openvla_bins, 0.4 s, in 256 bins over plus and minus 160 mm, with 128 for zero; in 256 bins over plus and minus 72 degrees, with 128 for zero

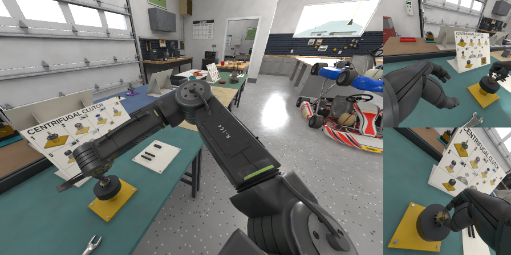R -324 191 465, -1 84 54, -71 -39 59, 2, tips 4 29 103, 15 49 105, 6 37 52, -9 36 47, -18 35 43. L -423 258 220, 41 23 88, 83 30 -46, 46, tips 13 -10 105, 20 -68 105, 5 -69 106, -8 -33 55, -18 -33 50. Base. Camera 540, 0 -84 -54

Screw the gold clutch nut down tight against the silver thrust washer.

130 127 128 128 137 134 0 129 128 127 128 128 128 128 128 128 128 128 128 128 128 128 129 127 128 128 128 128 145 128 128 128 128 128 128 128 128 128 128 128 128 128 128 128 128 128 128
